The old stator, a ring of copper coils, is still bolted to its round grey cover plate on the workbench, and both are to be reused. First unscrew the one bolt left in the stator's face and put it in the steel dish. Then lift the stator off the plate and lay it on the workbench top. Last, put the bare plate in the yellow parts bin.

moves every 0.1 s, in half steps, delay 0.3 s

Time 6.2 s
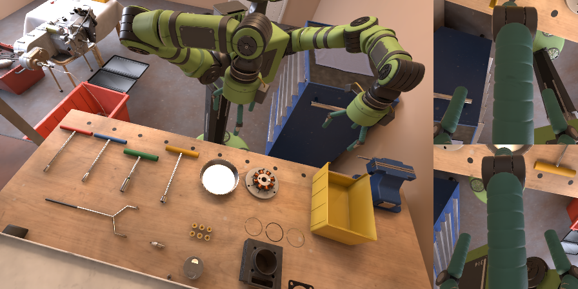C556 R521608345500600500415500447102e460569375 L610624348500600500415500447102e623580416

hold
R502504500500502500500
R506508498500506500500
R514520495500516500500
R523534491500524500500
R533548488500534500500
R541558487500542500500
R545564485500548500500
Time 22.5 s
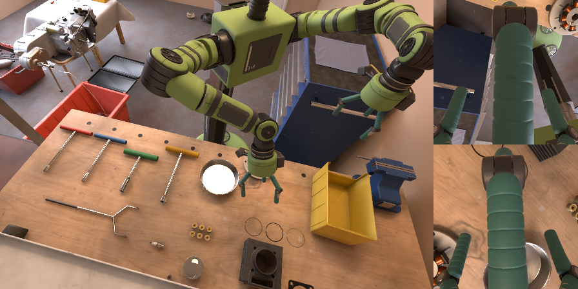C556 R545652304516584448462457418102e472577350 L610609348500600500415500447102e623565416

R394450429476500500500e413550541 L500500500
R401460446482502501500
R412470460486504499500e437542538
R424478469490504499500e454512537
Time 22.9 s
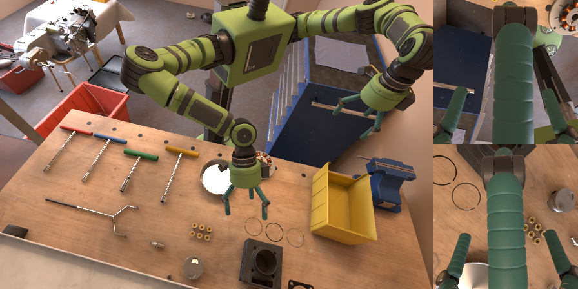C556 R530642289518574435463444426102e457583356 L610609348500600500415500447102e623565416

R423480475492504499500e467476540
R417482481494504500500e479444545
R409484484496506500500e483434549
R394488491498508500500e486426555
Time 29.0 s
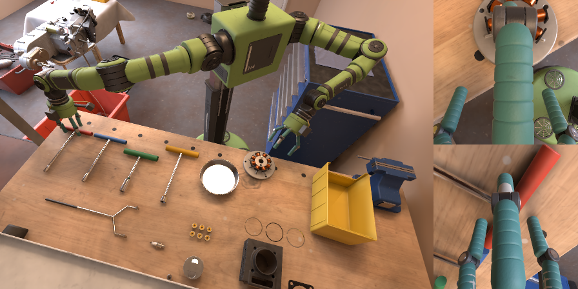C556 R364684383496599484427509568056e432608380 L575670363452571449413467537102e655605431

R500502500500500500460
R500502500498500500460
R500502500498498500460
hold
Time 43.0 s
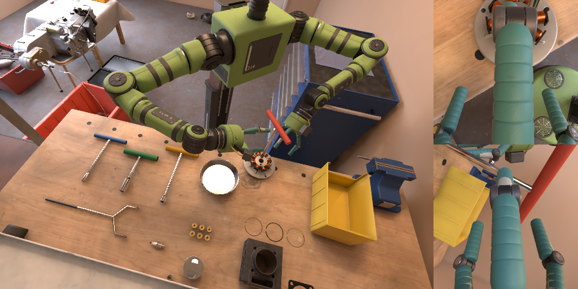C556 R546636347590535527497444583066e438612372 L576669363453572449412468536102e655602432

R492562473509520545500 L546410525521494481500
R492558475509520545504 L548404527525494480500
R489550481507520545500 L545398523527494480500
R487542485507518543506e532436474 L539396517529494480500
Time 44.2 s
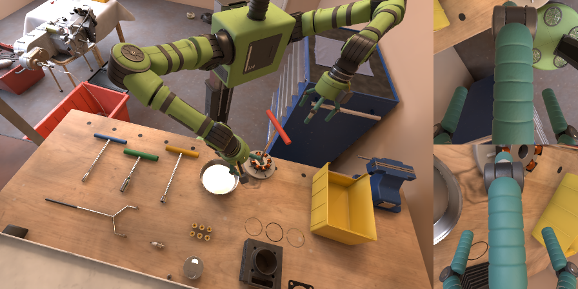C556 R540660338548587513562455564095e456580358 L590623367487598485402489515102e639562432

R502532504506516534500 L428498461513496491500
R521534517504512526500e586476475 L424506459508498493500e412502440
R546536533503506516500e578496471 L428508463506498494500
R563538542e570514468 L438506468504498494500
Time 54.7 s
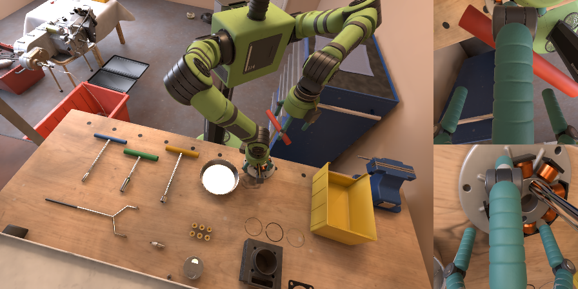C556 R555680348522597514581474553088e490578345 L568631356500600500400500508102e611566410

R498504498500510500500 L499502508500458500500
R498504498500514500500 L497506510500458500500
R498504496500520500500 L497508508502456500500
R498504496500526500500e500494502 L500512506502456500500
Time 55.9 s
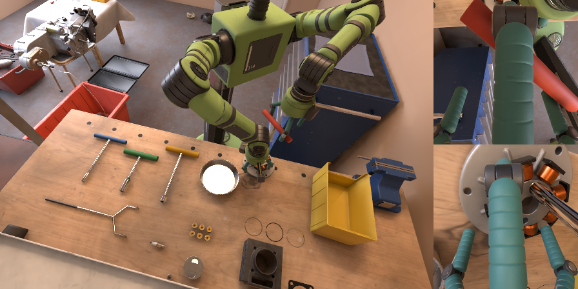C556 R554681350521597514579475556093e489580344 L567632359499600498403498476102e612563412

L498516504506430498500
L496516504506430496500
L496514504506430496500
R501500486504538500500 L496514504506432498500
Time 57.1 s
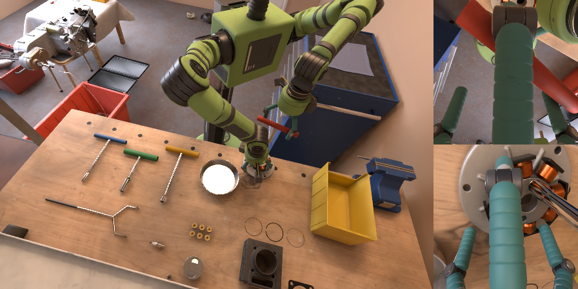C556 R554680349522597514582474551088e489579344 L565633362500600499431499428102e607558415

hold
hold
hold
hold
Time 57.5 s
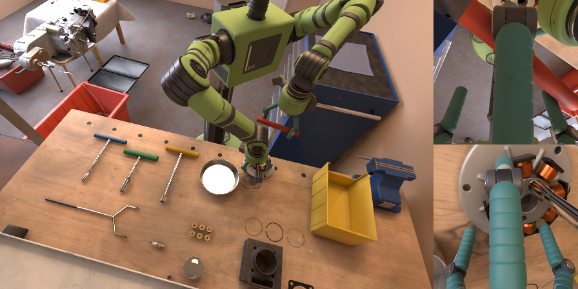C556 R554680349522597514582474551088e489579344 L565632362500600500434500425102e607557415

hold
L502502494
L503504492
hold
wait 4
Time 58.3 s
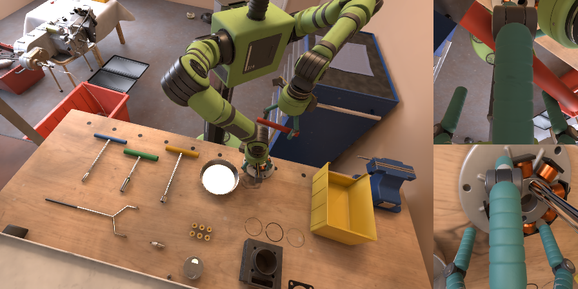C556 R554680349522597514582474551088e489579344 L565632361500600500434500425102e607558414

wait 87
R502506494500498500514 L500488498e494490506
R500504494 L500474498500500500493
R496496494 L500452498
R490478495 L498440504500500500460
R477462490 L491440517500500500460
R461448479e433494518 L484452529500500500460e509488515
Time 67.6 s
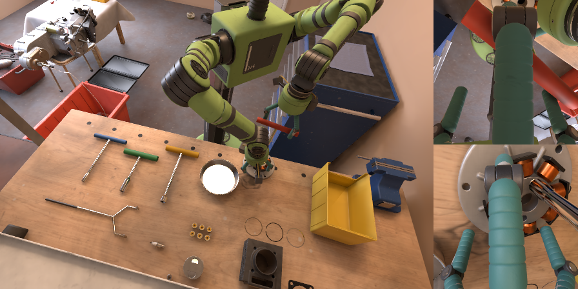C556 R554681347522597514582474551102e489579344 L565629361500600500434500425095e606556416

R440444464500500500500 L480470533500500500460
R423442451 L480488529500500500469
R411446444500498498500 L483518521
R413448446498496494494 L483542513
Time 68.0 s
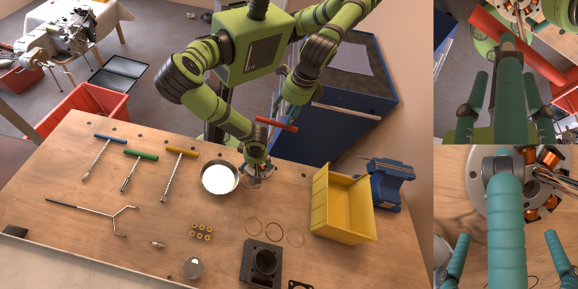C556 R550674345522597514582474551102e479578347 L564621364500600500434500425043e607553418

R428450459497490484500 L488552507
R450452471498486474487 L490548503
R467454484496482468500 L482532499500508500500
R477456490494480462495 L470518494500518500500
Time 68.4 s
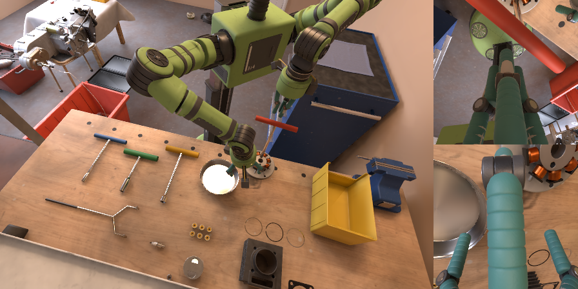C556 R536665337525596514581472552098e461581354 L561624367500600500434500425014e607554418

R482456495495478460500 L455508483500524500500
R484456495493476457494 L446502468500526500500
R484454495495476460500 L447502447500528500500
R484454495495478458495 L457500423500528500500
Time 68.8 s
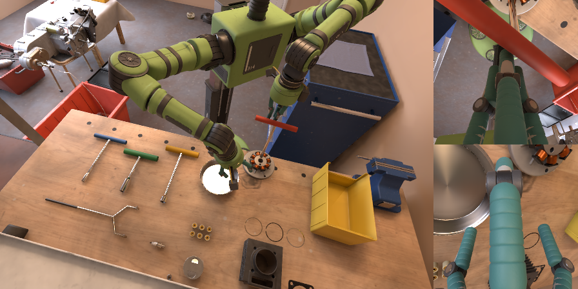C556 R530657334541590515568459561083e446593362 L557629367500600500430500429014e605556415

R486454495495478458500 L488500405500528500500e455570447
R488454499495478458497 L525500399500528500500e475580450
R498454504495478458500 L567502418500526500500
R507452512495478458500 L598502448500526502500
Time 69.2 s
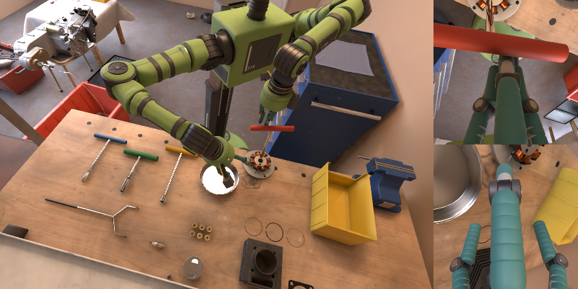C556 R527648333562576519545446571071e439605369 L549629356500600500418500443014e596565407

R519452519495478460500 L610500497498526500500
R523452523493478459496 L604498541498526500500
R526452526493478457500 L569498583498528500500
R524450526495478458500e500496498 L527498604500528500500e589458554
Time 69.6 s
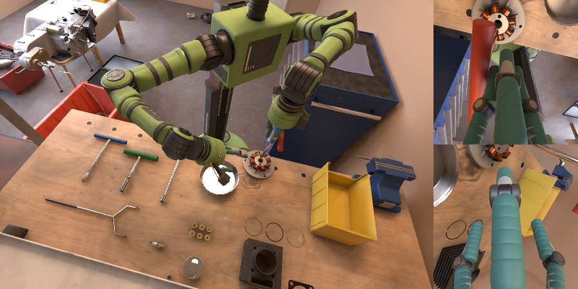C556 R527641334575562525524441577068e437612372 L560629345500600501411500455014e601573403

R522452525495478458500 L475500605500528500500e545462541
R520452525495478458497 L434500588502526500500e501468520
R520454525495478458500 L403500548502526500500
R521456521495480460500 L392500503502528500500
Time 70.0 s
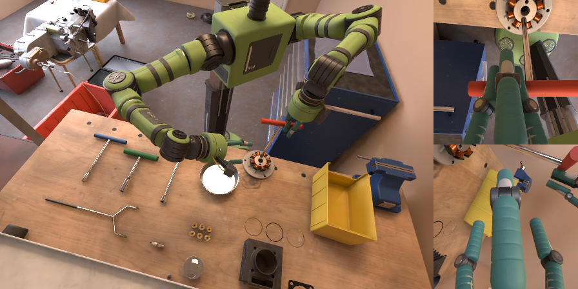C556 R531633338584544533499441581064e438612372 L570629358500600499405499470014e617567411

R515466515496484468500 L403500454502528500500
R511476509497488478500 L429500417500528500500
R506486504499494488500 L477500396500526500500
L525502395500526500500
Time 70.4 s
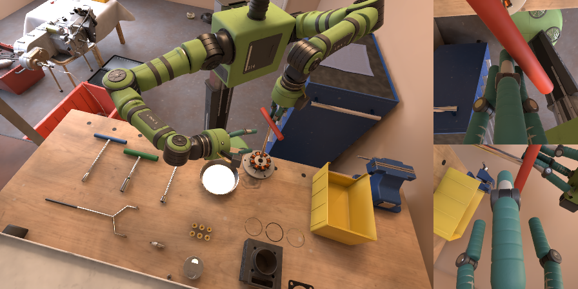C556 R535625342587525543475447581061e439608370 L555629365500600500401500485014e607566408

R502498502 L571502420500526500500e493534484
L601502454498528500500e540512501
L608500503498528500500
L599498546498528500500
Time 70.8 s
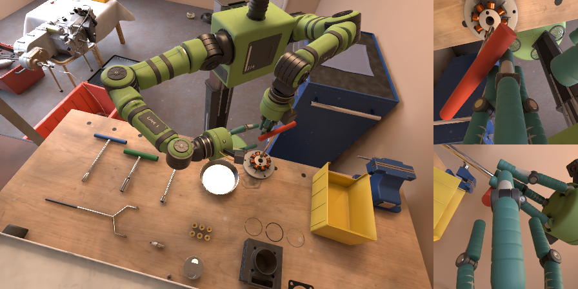C556 R535623343587519546469449580061e439606369 L552629349500600501400500501014e597575402

L563498586498528500500
L523498606500526500500e589466550
L471498604500526500500e544468535
L428498584502526500500e497476512
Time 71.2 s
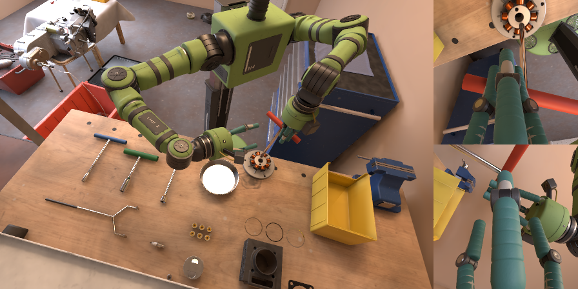C556 R536623343587518546469449580061e439606369 L569629349500600500401500517014e613573407

L399500542502528500500e449490485
L390500497502528500500
L405500448502528500500
L435500414500528500500
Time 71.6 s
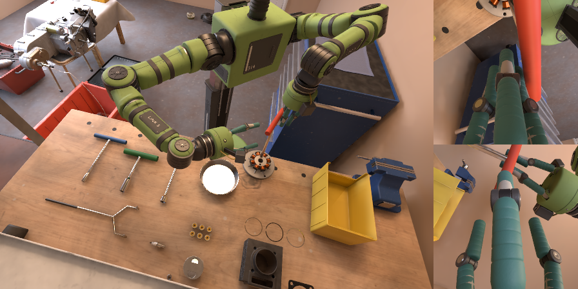C556 R536623343587519546469449580061e439606369 L564629365500600499405500532014e616568410

L485502397500528500500
L531502398500528500500
L575502423500526500500
L601500458498526500500e546510503
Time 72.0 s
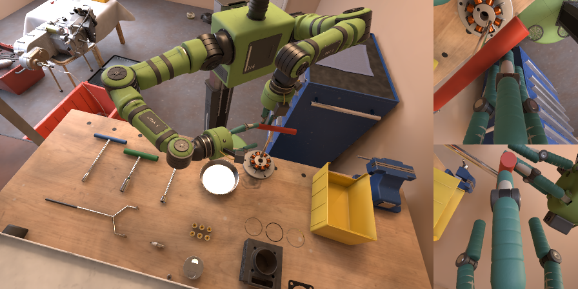C556 R535623343587518546469449580061e439606369 L549629357500600500412500547014e600573403

L608500509498526502500e595488524
L597498554498528500500
L560498590498528500500
L517498609500528500500
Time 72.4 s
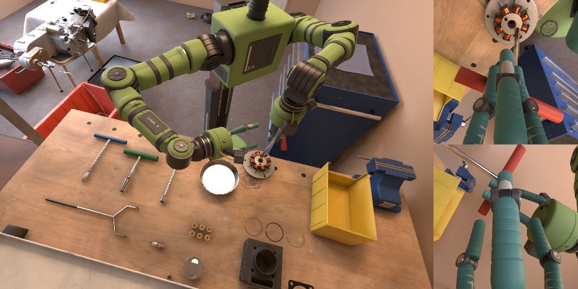C556 R535623343587518546469449580061e439606369 L561629345500600501420500560014e604577402

L463498602500526500500
L423500579502526500500e492480505
L396500535502526500500
L388500491502528500500
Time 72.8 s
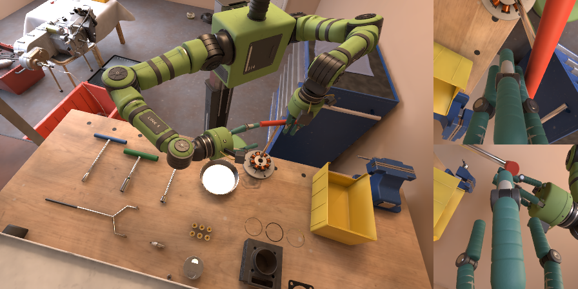C556 R536623343587519546469449580061e439606369 L570629359500600499431500573014e620573409

L410500442500528500500
L437500416500526500500
L469500428500518500500
hold
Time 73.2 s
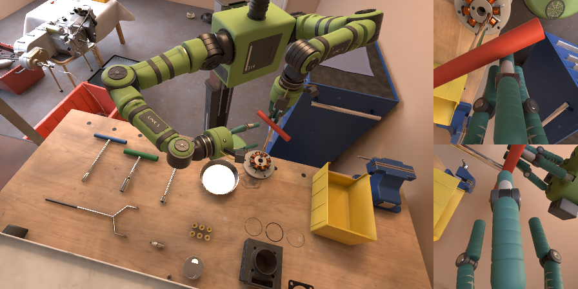C556 R536623343587519546469449580061e439606369 L554629364500600500443500582014e608573405

L497500488
hold
hold
hold
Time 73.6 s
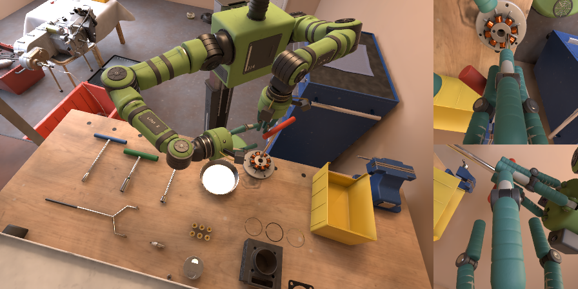C556 R536623343587518546469449580061e439606369 L548629354500600501452500588014e599576401

hold
hold
L500498500
hold
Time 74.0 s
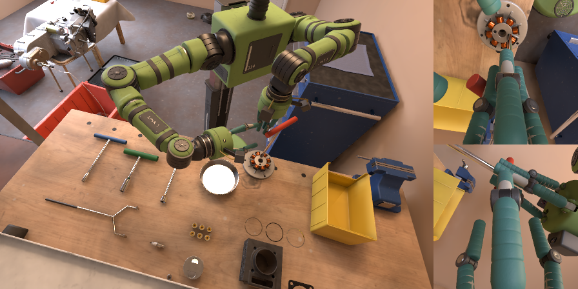C556 R536623343587519546469449580061e439606369 L548629354500600500452500588014e599576401

hold
hold
L522500467500510500500
L550500439500518500500e490516493
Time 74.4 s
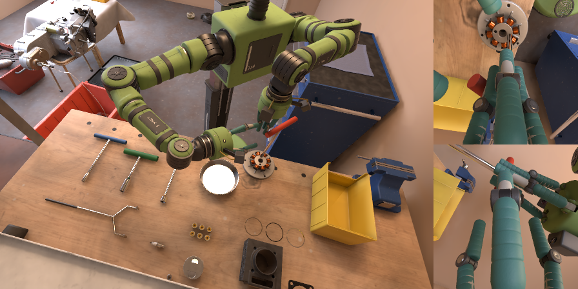C556 R536623343587519546469449580061e439606369 L548628354500600500452500588014e599576401

L584500439500524500500e516516497
L604502467500526500500e556506508
L607500515500528500500e599494524
L592498560500528500500
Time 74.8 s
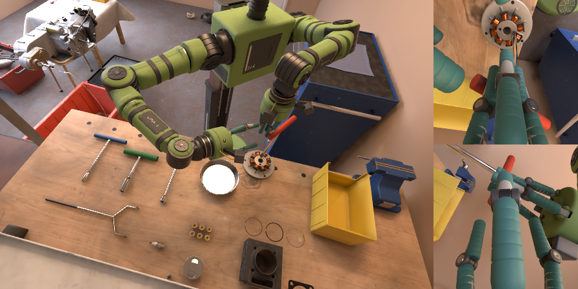C556 R536623343587519546469449580061e439606369 L552628348500600500457500590014e598578401

L554498596500528500500
L509498609500526500500
L458500597500526500500e531480522
L419500573500526498500
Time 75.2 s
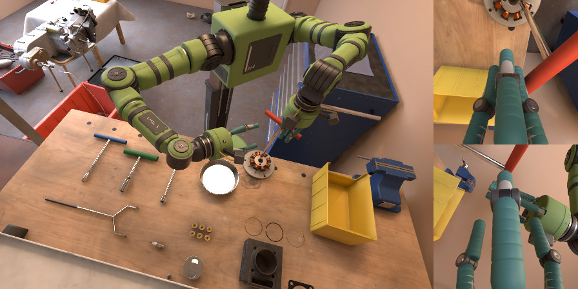C556 R536623343587518546469449580061e439606369 L569629351500600500472500596014e616577406

L396500529502528498500
L391500487502528500500
L412500438502528500500
L446500406500528502500
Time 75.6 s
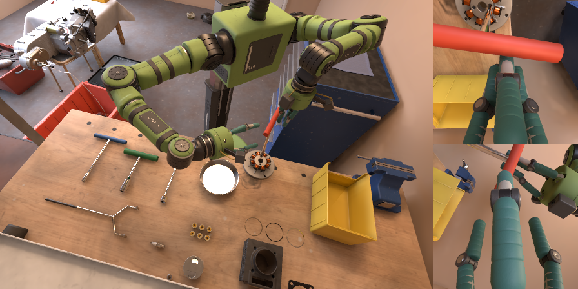C556 R536623343587519546469449580061e439606369 L563628366500600499487501599014e617574407

L497500394500528502500
L542500401500526500500e455524485
L584500433498526500500e510512497
L608500471498526500500e559502510
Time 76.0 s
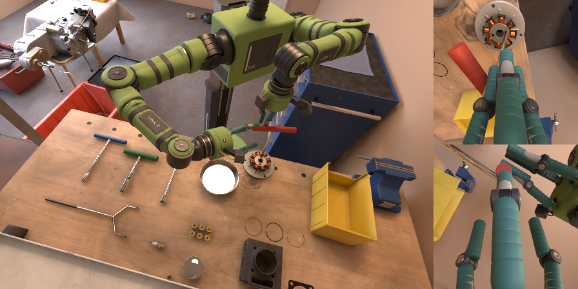C556 R536623343587519546469449580061e439606369 L549628356500600500504500600014e600578401

L609500521498528500500
L590500564498528500500
L548500597500528500500
L503498610500526500500e578486537
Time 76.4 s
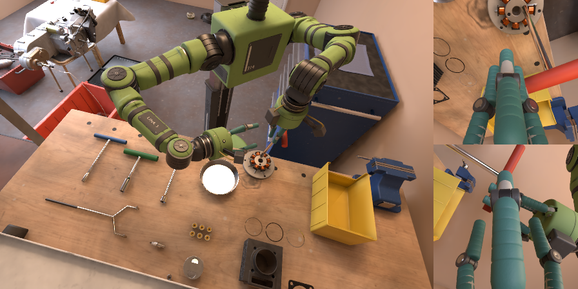C556 R535623343587518546469449580061e439606369 L562628345500600500519500598014e606580401

L452498597502526500500e525482518
L415498571502526500500
L394500523502528500500
L391500477502528500500
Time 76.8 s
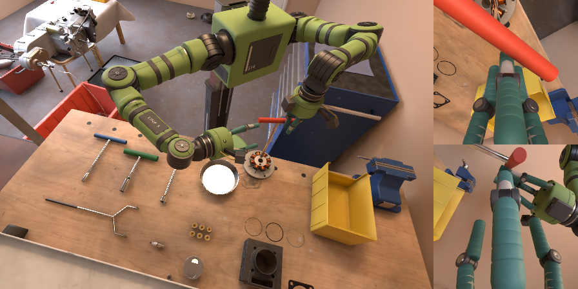C556 R536623343587519546469449580061e439606369 L568628362500600499537501593014e621578408

L416500432500528500500
L450500405500528500500
L503500396500526500500
L550502405500526500500e461518487
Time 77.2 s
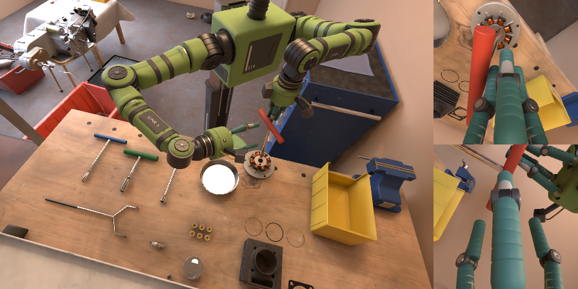C556 R536623343587519546469449580061e439606369 L553628364500600500549500587014e608578402

L590502436498526500500
L610500475498528500500
L606498527498528500500
L586500570498528500500
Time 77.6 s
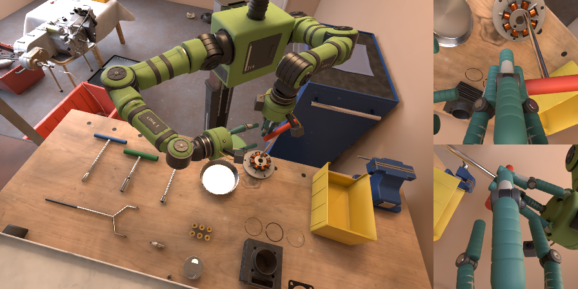C556 R535623343587518546469449580061e439606369 L553628348500600501562499578014e599581400

L542500599500526500500e605488543
L497500610500526500500e570484535
L446498595502526500500e517484513
L410498564502528500500e470488492
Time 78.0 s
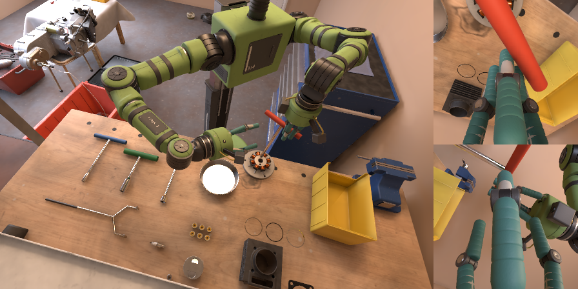C556 R536623343587518546469449580061e439606369 L570628352500600500574500567014e618581405

L391498515502528500500
L394500471502528500500
L420500429500526500500
L458502401500526500500
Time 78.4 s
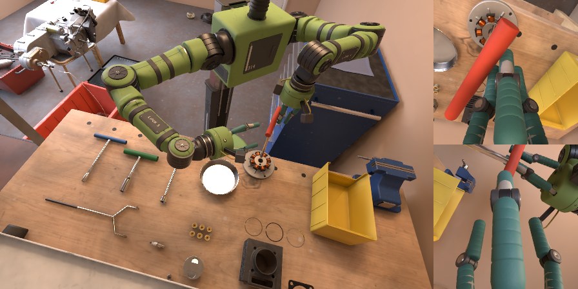C556 R536623343587519546469449580061e439606369 L562628366500600499584501554014e617579405

L511502394500526500500
L556502407500528500500
L592500442498528500500e528506504
L611500483498528500500e577500515
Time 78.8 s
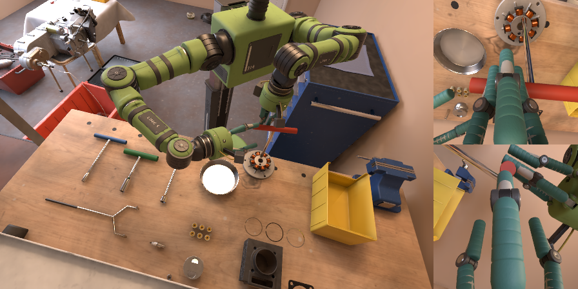C556 R535623343587518546469449580061e439606369 L549628355500600501591500541014e600582400

L604498533498526500500e612494529
L581500573498528500500e624496540
L540500597500528500500e602494539
L504500600500528500500e572494533
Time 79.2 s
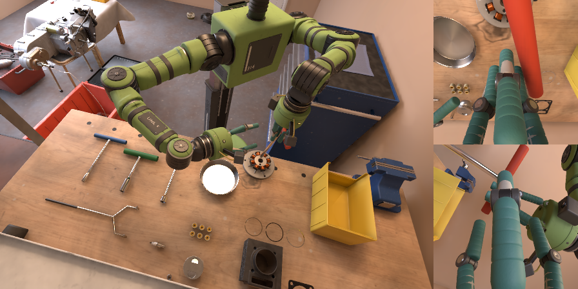C556 R535623343587518546469449580061e439606369 L563628346500600500597500525014e608583401

L471498584502526500500
L452498563502526500500
L445498541502526500500
L450500523502528500500
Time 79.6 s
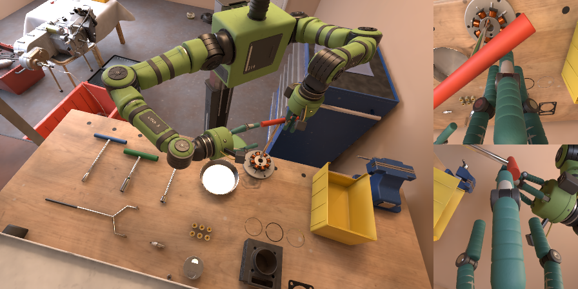C556 R536623343587519546469449580061e439606369 L570628361500600499600500509014e623582407

L461500512500528500500
L472498504500526500500
L486490501500518500500
L498476502
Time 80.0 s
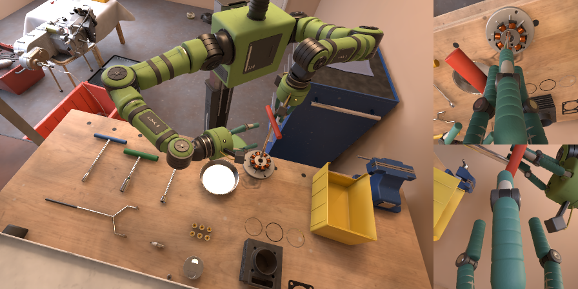C556 R536623343587519546469449580061e439606369 L562628367500600500600500494014e619582405

L512456503
L522444505
L520454505e509474515
hold
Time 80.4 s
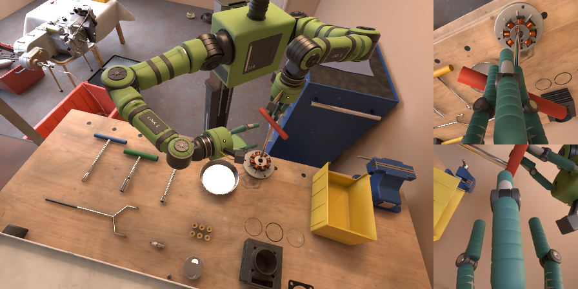C556 R536623343587519546469449580061e439606369 L560624368500600500599500484014e618580405

hold
hold
hold
L533494510500500500509
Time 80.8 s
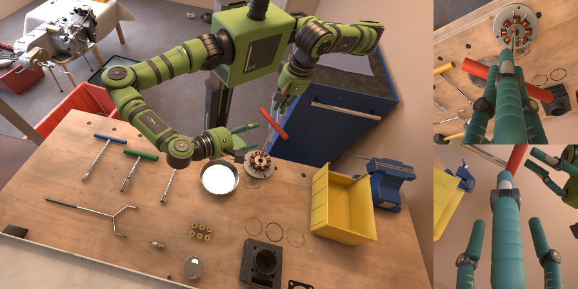C556 R536623343587519546469449580061e439606369 L562619369500600500599500484014e619577407

L571490521500500500518e558494534
L604494533e587496552
L614500537e592502560
L596504532500500500503
